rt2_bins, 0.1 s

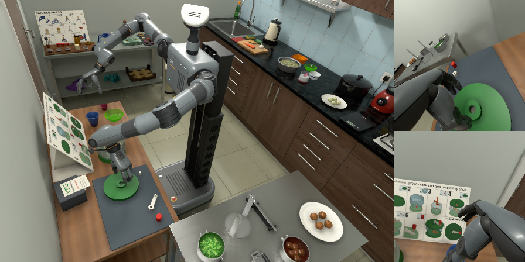R 529 -279 1053, 16 46 -88, 95 -32 1, 90, tips 17 -7 124, 28 100 125, 6 100 125, -13 40 66. L 534 250 900, 3 0 -100, 38 -93 1, 61, tips 17 -8 123, 27 -85 124, 6 -85 124, -13 -40 67. Base. Camera 697 1022 1892, -45 -60 -66, -86 50 12

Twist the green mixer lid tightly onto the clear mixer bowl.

0 128 128 128 128 128 128 15 128 128 128 128 128 128 128 128 128 128 128 128 129 126 125 129 132 138 94 128 128 128 128 128 128 128 128 128 128 128 128 128 128 128
